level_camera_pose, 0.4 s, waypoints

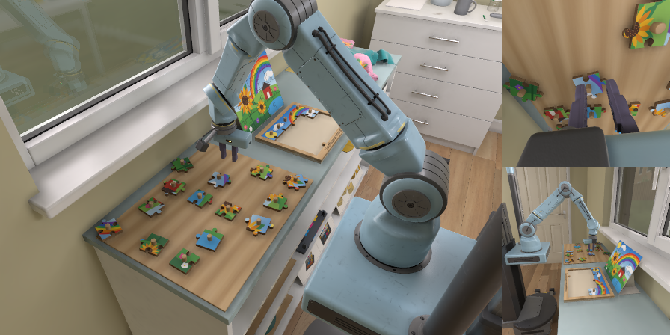R -74 626 824, 0 100 1, 92 0 -40, 25. Base. Camera 1504, 0 63 77, 100 0 0
R481656456500600501592500460025 B500500500

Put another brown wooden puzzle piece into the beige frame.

R475661448500600500592500461025
